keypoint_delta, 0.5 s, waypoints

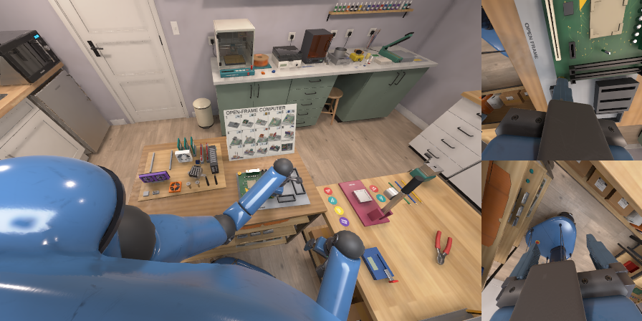R 318 749 96, 0 100 0, 82 0 -58, 94. L 164 732 361, 0 100 0, 21 0 98, 0. Base. Head 20 52. Camera 1639, 0 79 61, 100 0 0

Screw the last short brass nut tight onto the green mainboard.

R500500500 L499507499503500500498500501 B500500500 E499500
